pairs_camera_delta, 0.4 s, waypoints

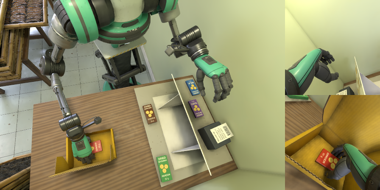R -265 274 668, -12 40 91, 33 88 -34, 65, tips 15 7 124, 21 86 125, 4 88 125, -13 86 121, -27 87 109. L 234 2 454, 20 89 41, -37 -32 87, 42, tips 14 -19 124, 21 -75 125, 4 -75 125, -12 -76 122, -27 -78 109. Base. Camera 1606, 12 -41 -91

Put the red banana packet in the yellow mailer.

R: position x=+1 y=-3 z=-6 rotation rx=-0.1 ry=-0.1 rz=+0.3 grip=+1 thumb thumb_x=+0 thumb_y=+0 thumb_z=+0 index index_x=+0 index_y=+0 index_z=+0 ring ring_x=+0 ring_y=+0 ring_z=+0 little little_x=+0 little_y=+2 little_z=+0 | L: position x=+0 y=+0 z=+0 grip=-1 thumb thumb_x=+0 thumb_y=+0 thumb_z=+0 index index_x=+0 index_y=+1 index_z=+0 middle middle_x=+1 middle_y=+0 middle_z=+0 ring ring_x=+0 ring_y=+0 ring_z=+0 little little_x=+0 little_y=+0 little_z=+0 | base forward=+0 left=+0 turn_left=+0.0
